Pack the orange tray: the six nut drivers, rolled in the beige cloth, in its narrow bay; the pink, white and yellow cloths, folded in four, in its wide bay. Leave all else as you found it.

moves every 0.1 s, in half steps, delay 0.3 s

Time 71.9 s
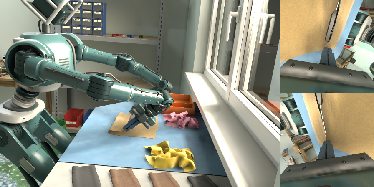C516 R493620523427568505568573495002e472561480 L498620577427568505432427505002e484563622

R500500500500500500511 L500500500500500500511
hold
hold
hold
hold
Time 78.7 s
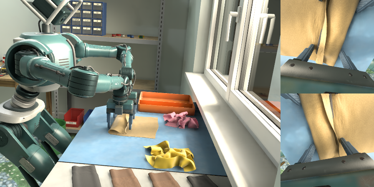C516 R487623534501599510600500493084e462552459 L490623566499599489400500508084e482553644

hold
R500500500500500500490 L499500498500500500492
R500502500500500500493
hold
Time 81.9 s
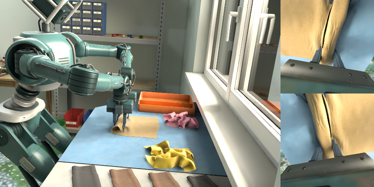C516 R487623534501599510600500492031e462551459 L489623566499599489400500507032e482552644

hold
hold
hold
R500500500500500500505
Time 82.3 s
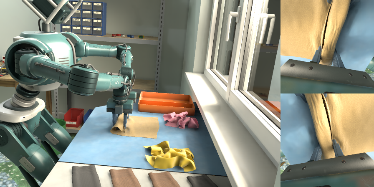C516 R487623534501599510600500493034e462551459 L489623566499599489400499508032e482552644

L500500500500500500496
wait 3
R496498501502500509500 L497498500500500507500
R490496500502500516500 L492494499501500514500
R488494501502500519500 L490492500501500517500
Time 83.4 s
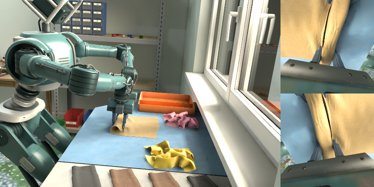C516 R486622534494599511599507493034e462551459 L488622566491599490401492508032e482553644

R491496502501500522506 L490494500500500520500
R491496502503500520500 L492494499501500522500
R491496502501500522500 L492496499501500522500
R493496500503500523500 L492496499501500522500
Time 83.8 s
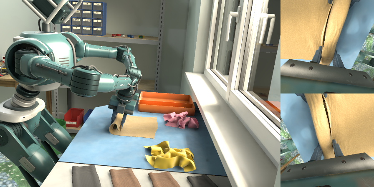C516 R483621534477596512597524493032e463552461 L485621566475596492403475507032e482554642

R493496500503500523500 L493496500501500522500
R493496500501500524500 L493496500501500524500
R494496502501500524500 L493496500501500524500
R494496502501500524500e509506518 L493496500501500524500e504510482
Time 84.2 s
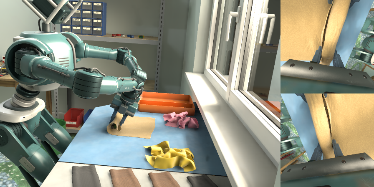C516 R481620534461591514591540493032e465555463 L483620567459591493409459507032e482557640

R493496500501500522500 L493496500501500522500
R496498501501500514500 L497498500500500513500
L499500498501500504500
hold
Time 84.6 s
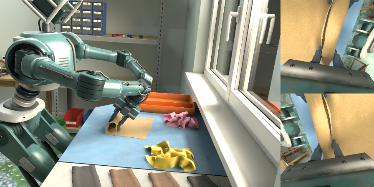C516 R480619534447583515584555494032e466557467 L482619567445583494417445507032e483560637

hold
hold
hold
R507500500500500490510 L507500500500500490510
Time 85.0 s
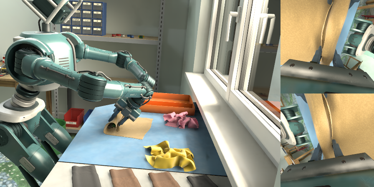C516 R479619534440578515578562494032e467558468 L481619567438578494422438506032e483561635

R516500498498500481514 L514500499498500481514
R519500498499500478500 L519500498497500477500
R520502500499500478526 L520502500499500478512
R520502497498500481500 L522502499499500478500
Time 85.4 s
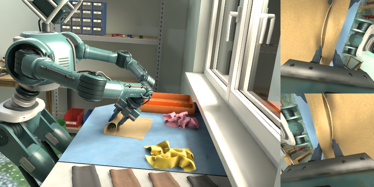C516 R479619534440579515579561494032e467558468 L482619567438579494421439506032e483560635

R520500497498502481532 L522502499499500478511
R522500499500502480500 L523502500498500481500
R526500498498500481525 L527500499499500483513
R529500498498500481500 L529500498499500483500e501482502
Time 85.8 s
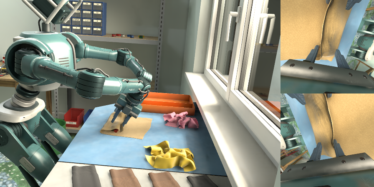C516 R484619534456589514589546494042e466555466 L486619566454589493411455507054e483557638

R529500498499500483515 L528500497499500483510
R526500498499500486500e501488502 L526500498499500483500
R526500498499500486503e502488503 L526500498499500486503
R524500499499500486500e502494503 L524500499499500488500
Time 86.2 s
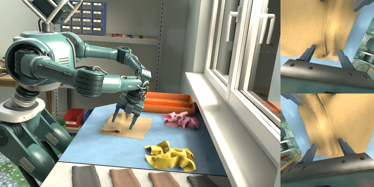C516 R490619534469594513595532493076e466553465 L492619566467594492406468507075e483555638

R522500499500500490500e502498503 L522500499500500490500
R522498499500500493500 L522496499498500491500
R519498498498500491503 L519498498498500491503
R519498498500500493500 L519498498500498493500
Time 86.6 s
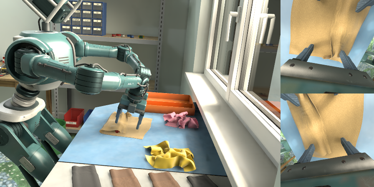C516 R495619533480597512597521493087e466551465 L498619565478597492403478508086e483552638

R516498498501500494500 L514498499501500494500
L510498500
R503498500499500498500 L503498500499500498500
hold
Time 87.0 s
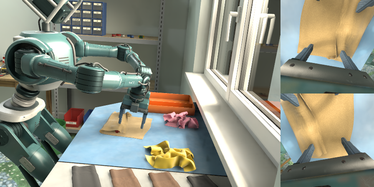C516 R499619533485598512598516493090e466551465 L502619565483598491402484508089e483552638

L500500500
R499500498500500500490 L503500500500500500490
R502498493498502497500 L510500500502500496500
R508494487498504494484 L518498501502500493482
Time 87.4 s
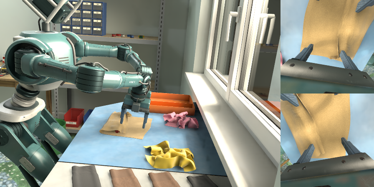C516 R501618533487599511599514493090e466550465 L503619565486598490401486508089e483551638

R511492484497504492500 L524496502502500493500
R512494483497504492491 L525498503502500493491
R511496482495504494500 L522498503504500492500
R510496480495504494493 L520498503504500492492
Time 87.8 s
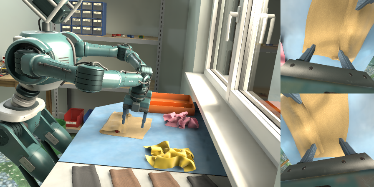C516 R502618531489599510599512491071e466550464 L505618565488599491401489508071e483551638

R510498480496504495500 L520500503502500493500
R508502481496506495493 L518502504504502495493
R510504480495506496500 L516502505504504495500
R510504480495504496493 L518502507504504495493
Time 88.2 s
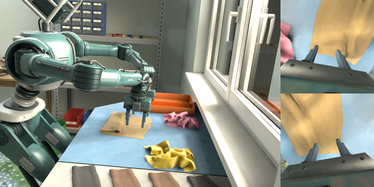C516 R504617527495600507599506488055e464548462 L511618566494600494400494507054e484550636

R510506480496506498500 L518504507505504496500
R510508480496506498494 L516504505505506496494
R510508477493506498500 L516504505505506496500
R509508478494506499500e499494496 L515504506503506498500
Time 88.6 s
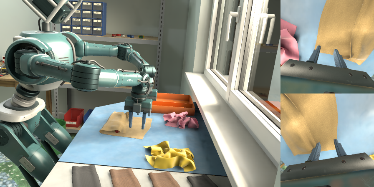C516 R506617523498600505599503484044e463548461 L514618566497600496400498509043e484550635

R505504486497504500500 L508502504502504499500
L503500500
hold
hold
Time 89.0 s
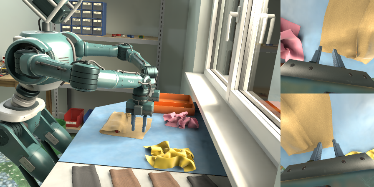C516 R508619518499600500598501479035e463548460 L518619568500600500401500514034e484550633

R500506500 L500506500
R498512497 L503512500
R498516494 L503516500
R497516492 L502516499
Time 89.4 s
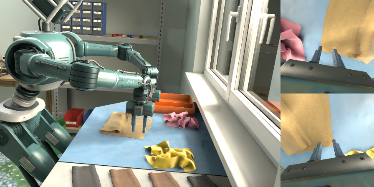C516 R508619517500600500598500479035e463547460 L519619568500600500401500514034e484550633

R497516492 L500514500
R496512495 L501512502
R498506497
hold
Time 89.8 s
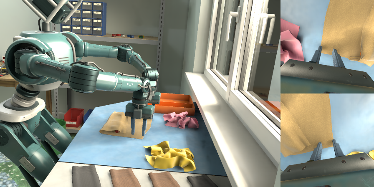C516 R508623516500600500598500479035e462549459 L519623568500600500401500514034e484551632

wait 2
R500502500 L500502500
R500502500500500500496 L500502500500500500496
hold
R498500501500500500495 L499500498500500500490
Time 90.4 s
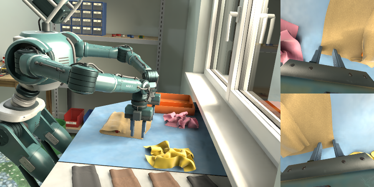C516 R507624516500600500598500479035e462550459 L519624568500600500401500514034e484552632

L497500500500500500490
R498500501500500500497 L497500500500500500490
R497500500 L498500501
R497500500500500500495 L498500501500500500490
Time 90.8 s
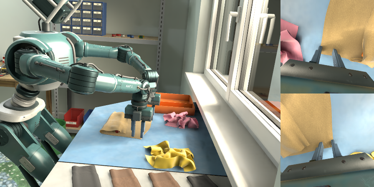C516 R507624516500600500598500479027e462550459 L519624568500600500401500514034e484552632

R497500500 L498500501
R498502501500500500497 L497500500500500500497
R498502501 L497500500
R496500501500500500495 L498500501500500500497
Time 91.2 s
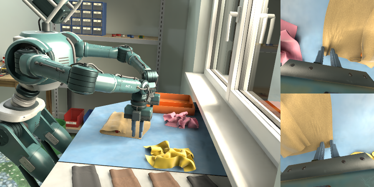C516 R507624516500600500598500479018e462550458 L518624568500600500401500514017e484552633

L498502501
R497500500500500500497 L496500501500500500497
hold
R498502501 L498500501500500500495
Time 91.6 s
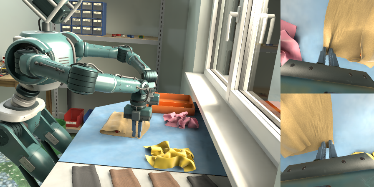C516 R506624516500600500598500479010e461550458 L518624568500600500401500514011e484552633

R498502501500500500495 L497502500
hold
hold
hold
